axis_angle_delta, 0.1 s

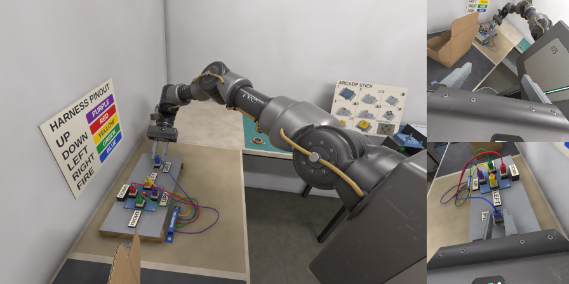R 274 -717 899, 42 69 -59, 86 -52 0, 24. L 344 79 1181, -23 -87 -44, -95 10 30, 110. Base. Camera 390 -134 1418, -42 -69 -60, -89 45 10

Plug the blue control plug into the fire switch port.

right position: -1.5 -1.3 2.6; rotation: -0.88 0.47 0.00 4.5
left position: 0.0 0.0 0.0
base: 0.0 0.0 0.0
